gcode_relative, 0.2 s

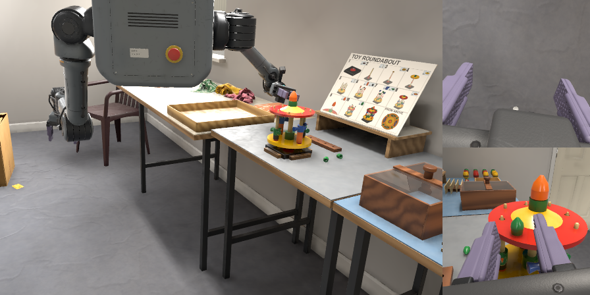R 327 -506 998, -99 -15 -1, -15 96 23, 39. L 479 453 754, 21 11 -97, 1 -99 -11, 94. Base. Camera -1202 -105 1300, 94 -8 -32, -7 -100 4

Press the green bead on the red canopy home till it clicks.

T1 G91 G1 X-0.6 Y-0.2 Z-1.7 A7.8 B1.1 C-0.1 S39.8
